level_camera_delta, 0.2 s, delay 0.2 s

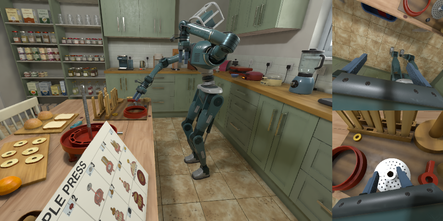R -268 414 1374, -54 76 -36, -55 1 84, 49. L 114 71 1111, 0 100 0, -21 0 98, 110. Base. Camera 490, 1 35 93, 100 -2 0

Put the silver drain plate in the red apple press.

R498506499500500501500 L500500500
